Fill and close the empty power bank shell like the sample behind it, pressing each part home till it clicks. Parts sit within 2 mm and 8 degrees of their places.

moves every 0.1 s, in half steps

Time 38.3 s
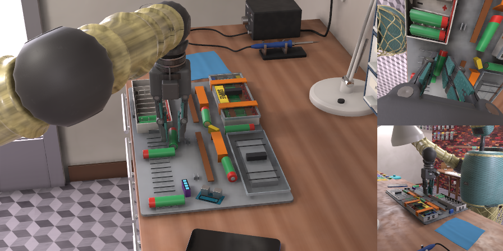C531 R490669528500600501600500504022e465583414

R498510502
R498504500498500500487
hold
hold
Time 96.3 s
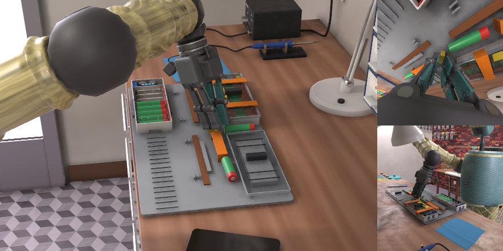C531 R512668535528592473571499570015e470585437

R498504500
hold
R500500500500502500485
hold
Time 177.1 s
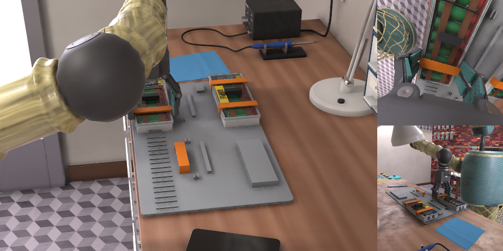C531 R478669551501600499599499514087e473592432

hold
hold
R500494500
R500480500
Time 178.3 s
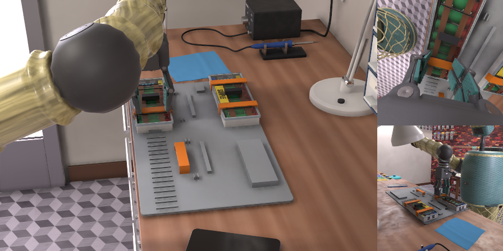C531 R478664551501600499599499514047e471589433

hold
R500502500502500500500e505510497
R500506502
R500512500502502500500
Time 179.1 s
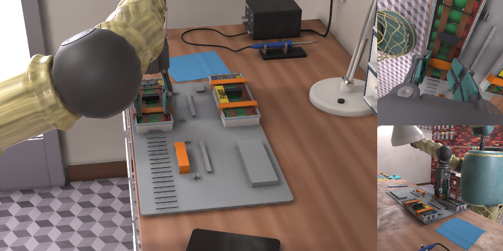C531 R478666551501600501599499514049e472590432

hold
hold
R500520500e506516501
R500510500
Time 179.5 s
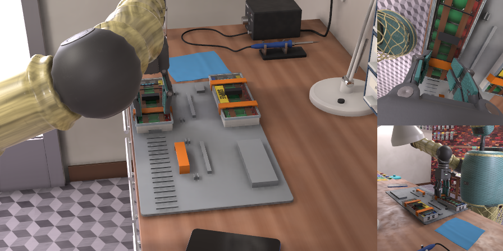C531 R478666551501600500599499514049e472591431

R500496500
R500484498500502500500
R504480489500512500500
R511484474500528500540e491484476
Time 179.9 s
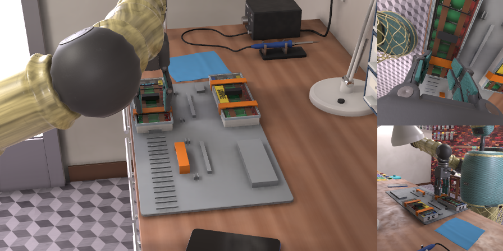C531 R479663550500600500600499510048e471589430

R519492457500550500540e488482461
R524498442500566500540e484480448
R528500434500574500524e481478443
R529504430500576500500e477478442
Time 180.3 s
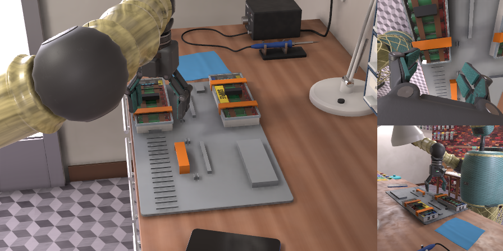C531 R484663538501600500594500465095e468585420

R528504432500576500500e477478444
R528504432500578500500e474478446
R529502430500578500500e474476448
R528504432500576500500e473480452
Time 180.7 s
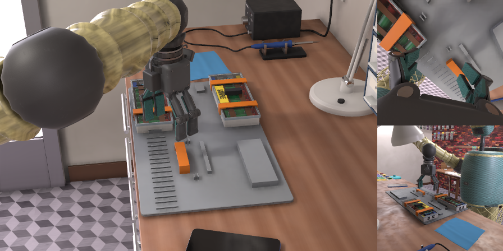C531 R490663523501600501559500420095e462580408

R525506436500570500500e476482458
R522512443498562500500e479486465
R516516462498544500500e488494479
R508520481500524500500
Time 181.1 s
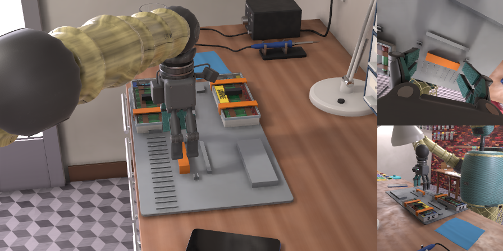C531 R494666511501600500518500402095e458578400

R504514493500510500500
hold
hold
hold
hold
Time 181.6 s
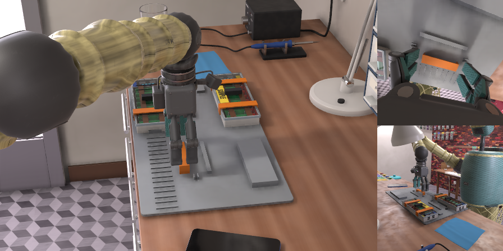C531 R495668510501600500514500401095e458578400

R502510502
R502520502
R500520500
R500514500
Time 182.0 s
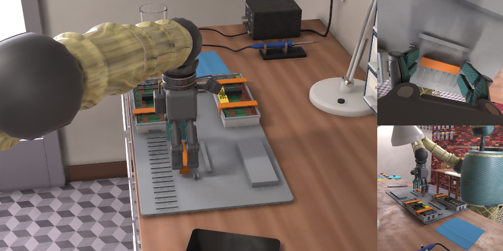C531 R495671510501600500514500401095e459579400

R500508500
R500504502500498500482
hold
hold
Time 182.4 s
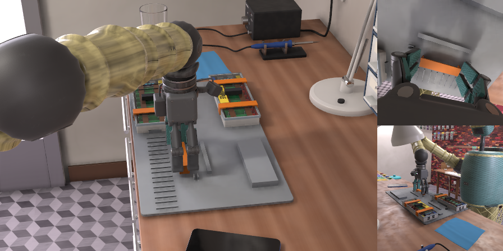C531 R495672510501600500515500401086e459579401

hold
R500496500
R500474500e495492497
R499450504e491486496
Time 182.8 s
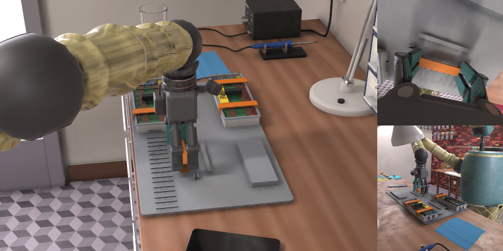C531 R495671510501600500515500401086e459579400

R494448519498488500500e496486511
R488460540498472502500e506492530
R480478569500456502500e520502553
R473490590502444502500e529512569
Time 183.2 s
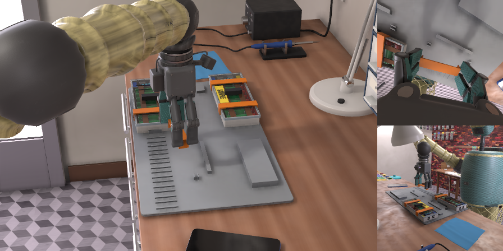C531 R493661519500600500533500406086e460577406

R469498600500436502500e533520580
R469500602502434502500e532524582
R469498600501436504500e530524582
R469498600502436502500e527526585
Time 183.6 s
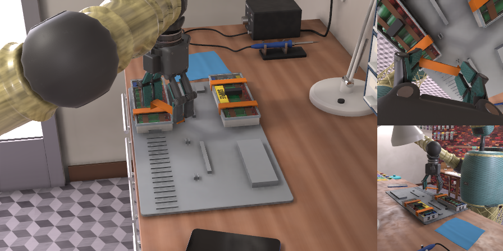C531 R486660540498600499573501432086e466581424

R471500600504436503500e523528586
R469500600504436503500e519530588
R469500600504436503500e516532589
R470500598504436503500e512532590
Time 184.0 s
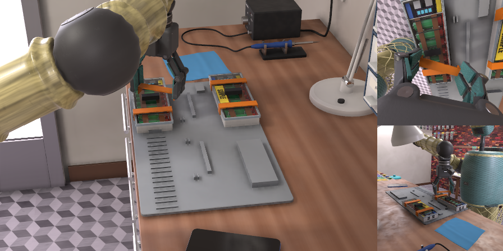C531 R481660559496600499595503468086e471588444

R473502590504440503500e507530583
R476506577504450501500e506530573
R483512554504466501500
R490514529502482500500
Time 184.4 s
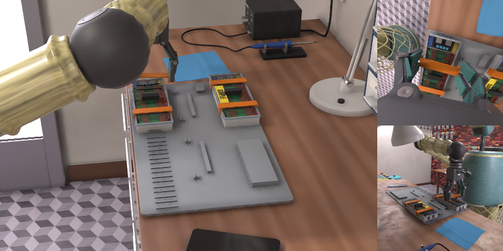C531 R475661579495600499599505511086e472594459

R496512509500492500500
hold
hold
hold
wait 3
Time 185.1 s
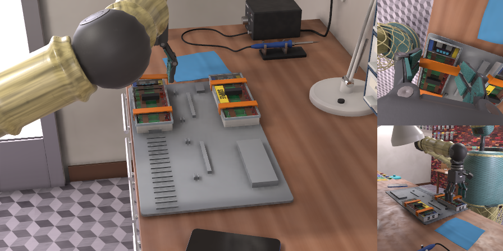C531 R474663580495600499599506515086e472595461

R500506500
R500512498498500500500
R500512500
R498506500
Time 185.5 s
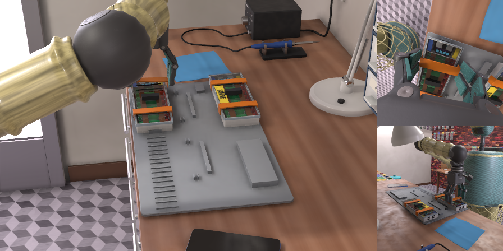C531 R474665580495600498599506515086e472595461

R496504499
R496502499
R498506500501500496500
R498510500501500494500
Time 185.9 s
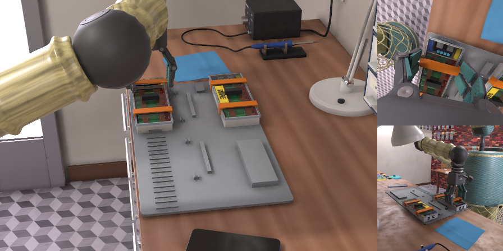C531 R474666579496600498599504515086e472595461

R498514500502500492500
R498518500502500492500e502502500
R500512500
R500506500
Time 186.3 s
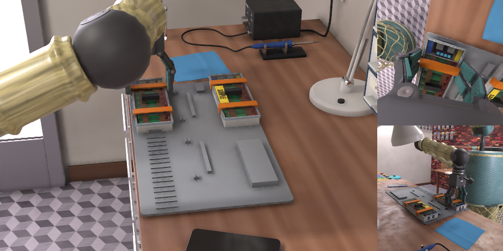C531 R474669579500600499599500515086e472595461

hold
hold
R500502500498500500510
R500502500498500500506
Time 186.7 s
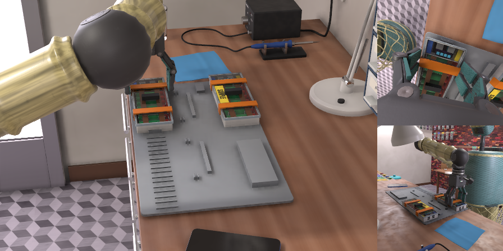C531 R474669579500600499599500515095e472595461

hold
hold
R500496500
R500480500
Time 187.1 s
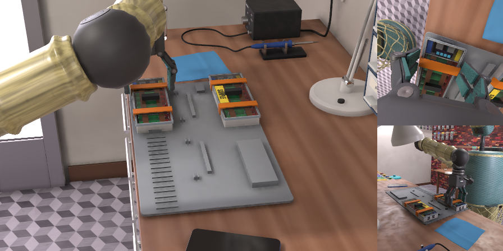C531 R474669579500600499599500515092e472595461

R500466500
R498474500
hold
hold
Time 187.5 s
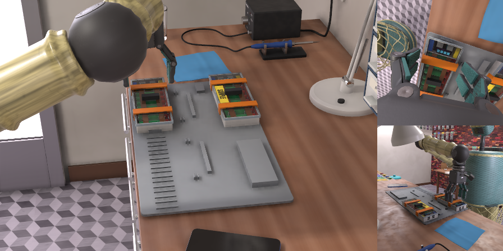C531 R474665579500600499599500515092e471592461

R500500502500500500460
R500498500500500500460
R500498500500500500460
R500500500500500500467
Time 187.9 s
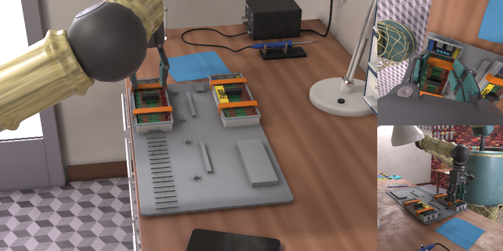C531 R474664579500600499599500515051e471592461

hold
hold
R500500500
R500502500502500500500
R500506500504502501500
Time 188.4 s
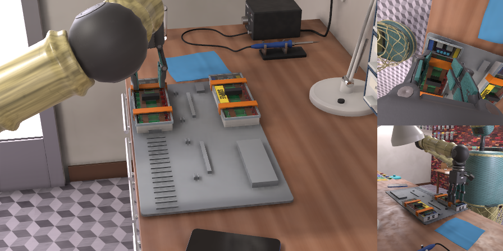C531 R474665580500600500599500514048e471592461

R500512498e506512491
R500516498e507514497
R498524500e506514501
R498532500e505514503
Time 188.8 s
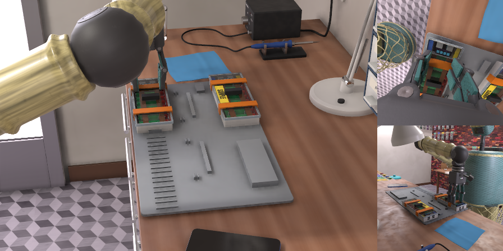C531 R474666579500600501599499514049e472593460

R500532500
hold
hold
R500512500
R500494498
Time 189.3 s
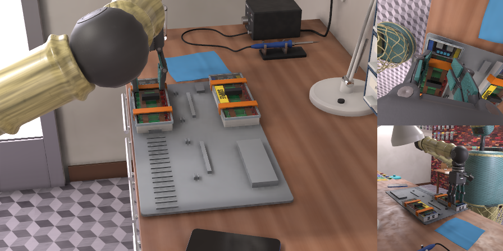C531 R474666579500600501599500514049e472593460

R502474492e496488491
R501454486500500500540e495482485
R503442476500500500540e493474474
R504442470500500500540e492472468
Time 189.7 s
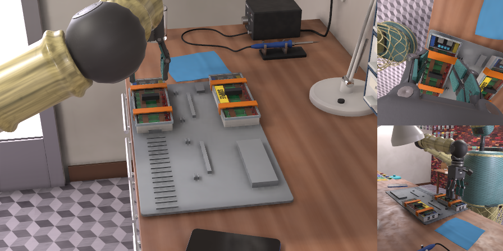C531 R474658576500600500599500514074e471590456

R505454475500500500539e493480472
R503470484e495488485
R501488494
R500496498
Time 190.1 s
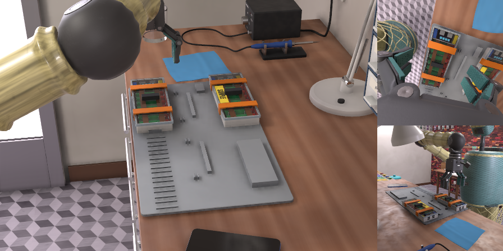C531 R475651573500600501599500514112e470586452

hold
hold
hold
hold
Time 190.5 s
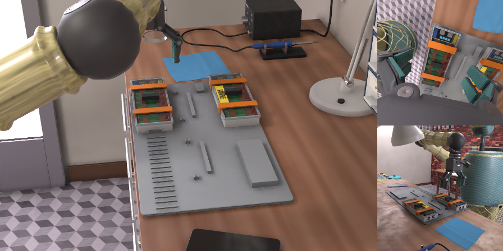C531 R475650572500600501599500514112e470586452

hold
hold
hold
hold
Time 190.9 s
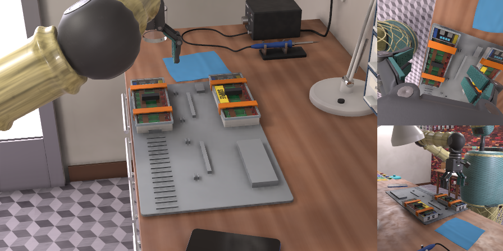C531 R475651572500600501599500514112e470586452

done
